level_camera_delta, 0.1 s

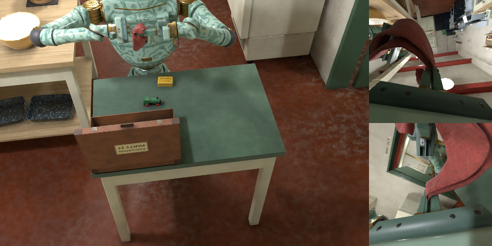R -206 1122 1488, 99 1 13, 8 78 -62, 4. L -205 1055 1368, -99 1 -12, 11 -37 -92, 4. Base. Camera 1542, -1 77 64, 100 2 0

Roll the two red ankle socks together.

R502524487482500498496 L500500500508500501496 B500500500
